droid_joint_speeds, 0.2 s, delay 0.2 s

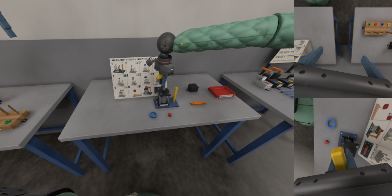R joints 115 33 -105 115 -72 80 -50, 651 -25 197, 0 0 -100, 79 61 0, 17. L joints 12 121 2 100 123 -98 10, 546 656 448, 0 0 -100, 0 100 0, 110. Torso joints 579. Base. Camera 144 13 507, 76 8 -65, 10 -99 0

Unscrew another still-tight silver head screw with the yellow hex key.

[-0.18, 0.04, 0.18, 0.01, -0.09, 0.11, -2.00, 1.00, 0.01, -0.01, -0.01, 0.02, -0.01, 0.01, 0.01, 0.00, 0.013, 0.000, 0.000, 0.00]
